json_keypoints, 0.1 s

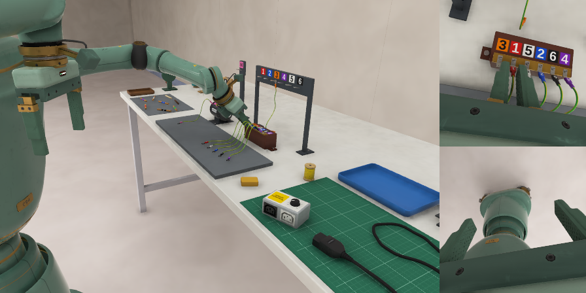R 386 -142 215, 0 0 -100, 0 -100 0, 110. L 698 431 58, 54 36 -76, 55 -84 -1, 11. Base. Camera 718 -647 416, -10 92 -38, 99 10 0
{"right": {"points": [385.8, -142.2, 335.5, 385.9, -77.4, 215.4, 386.1, -207.4, 215.6]}, "left": {"points": [633.7, 387.6, 149.6, 706.7, 417.4, 57.8, 689.5, 443.6, 58.0]}, "base": [0.0, 0.0, 0.000]}

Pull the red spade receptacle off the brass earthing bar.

{"right": {"points": [386.0, -142.3, 335.3, 386.1, -77.5, 215.2, 386.3, -207.5, 215.4]}, "left": {"points": [634.5, 388.3, 148.8, 707.6, 418.1, 57.1, 690.4, 444.3, 57.3]}, "base": [-0.1, -0.1, 0.000]}
